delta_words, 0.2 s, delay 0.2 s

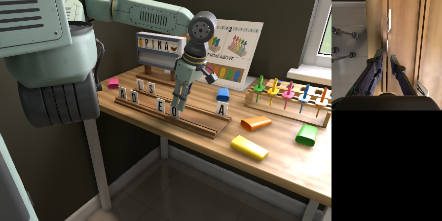R 43 343 682, -21 97 15, 60 1 80, 17. Camera 426, -1 48 88, 100 2 0

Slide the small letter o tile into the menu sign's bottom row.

R down 25 tipaway 0
